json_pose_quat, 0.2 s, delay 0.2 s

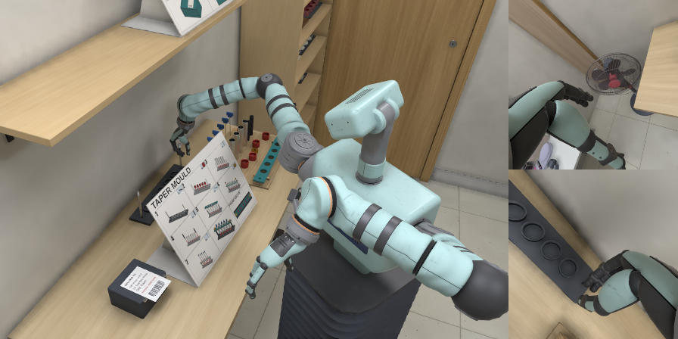R 215 -686 103, -22 31 -93, 56 -74 -38, 13, tips 13 27 104, 18 52 105, 5 54 105. L 442 116 375, -1 0 -100, -100 0 1, 81, tips 13 10 103, 18 -89 104, 3 -90 105. Base. Camera 814 524 1067, -48 -63 -61, -81 58 5
{"right": {"position": [0.215, -0.686, 0.103], "rotation": [0.184, -0.930, -0.313, 0.059], "gripper": 0.013, "thumb": [0.013, 0.027, 0.104], "index": [0.018, 0.052, 0.105], "middle": [0.005, 0.054, 0.105]}, "left": {"position": [0.442, 0.116, 0.375], "rotation": [0.002, 0.708, -0.707, -0.003], "gripper": 0.081, "thumb": [0.013, 0.010, 0.103], "index": [0.018, -0.089, 0.104], "middle": [0.003, -0.090, 0.105]}, "base": [0.000, 0.000, 0.000]}

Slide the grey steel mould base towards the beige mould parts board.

{"right": {"position": [0.154, -0.728, 0.102], "rotation": [0.184, -0.934, -0.301, 0.061], "gripper": 0.012, "index": [0.018, 0.052, 0.106], "middle": [0.001, 0.050, 0.104]}, "left": {"position": [0.439, 0.115, 0.376], "rotation": [0.000, 0.708, -0.707, -0.002]}}
